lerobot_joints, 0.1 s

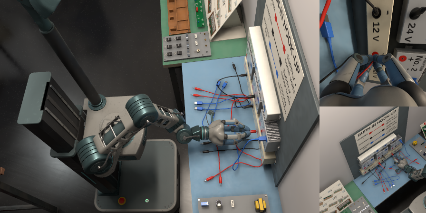R joints 103 -132 56 106 44 -52 87, 614 -18 89, 98 6 -17, 17 -70 70, 3, tips 0 -10 159, 11 0 159, 0 12 159, -11 0 159. Torso joints 527. Base. Camera 469 -579 1377, -15 48 -87, 99 3 -16
{"j1.pos": 103.3, "j2.pos": -132.4, "j3.pos": 56.0, "j4.pos": 105.6, "j5.pos": 43.8, "j6.pos": -51.8, "j7.pos": 86.6, "grip.pos": 2, "thumb_x.pos": 0.0, "thumb_y.pos": -10.0, "thumb_z.pos": 159.0, "index_x.pos": 10.7, "index_y.pos": 0.0, "index_z.pos": 159.3, "middle_x.pos": 0.0, "middle_y.pos": 11.5, "middle_z.pos": 158.8, "ring_x.pos": -10.7, "ring_y.pos": 0.0, "ring_z.pos": 159.2, "t1.pos": 527.4, "forward.pos": 0.0, "left.pos": 0.0, "turn_left.pos": 0.0}

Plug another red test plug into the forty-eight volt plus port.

{"j1.pos": 99.6, "j2.pos": -129.7, "j3.pos": 55.9, "j4.pos": 106.1, "j5.pos": 45.3, "j6.pos": -51.6, "j7.pos": 88.2, "grip.pos": 0, "thumb_x.pos": 0.0, "thumb_y.pos": 2.5, "thumb_z.pos": 151.4, "index_x.pos": -7.7, "index_y.pos": 0.0, "index_z.pos": 148.2, "middle_x.pos": 0.0, "middle_y.pos": -5.3, "middle_z.pos": 148.2, "ring_x.pos": 7.7, "ring_y.pos": 0.0, "ring_z.pos": 148.2, "t1.pos": 526.7, "forward.pos": 0.0, "left.pos": 0.0, "turn_left.pos": 0.0}
